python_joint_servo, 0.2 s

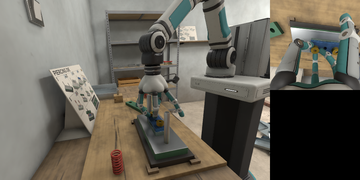R joints -9 24 107 0 49 -20, 562 85 902, 0 0 -100, 87 49 0, 25, tips 0 -20 145, 96 -32 142, 13 16 145, -12 18 146, -99 -32 140. Torso joints 617. Base. Camera 795 458 1112, -38 -89 -26, -91 41 -6
arm.servo_j([-0.164, 0.416, 1.873, 0.004, 0.856, -0.355])
arm.gripper.move(0.025)
arm.move_thumb(0.000, -0.020, 0.145)
arm.move_index(0.096, -0.032, 0.142)
arm.move_middle(0.013, 0.016, 0.145)
arm.move_ring(-0.012, 0.018, 0.146)
arm.move_little(-0.099, -0.032, 0.140)
torso.move(0.617)
base.move(0.000, 0.000, 0.000)

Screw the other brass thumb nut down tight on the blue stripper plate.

arm.servo_j([-0.165, 0.417, 1.871, -0.001, 0.858, -0.714])
arm.move_thumb(0.000, -0.020, 0.146)
arm.move_index(0.112, -0.037, 0.129)
arm.move_middle(0.012, 0.016, 0.146)
arm.move_ring(-0.012, 0.015, 0.146)
arm.move_little(-0.112, -0.036, 0.130)
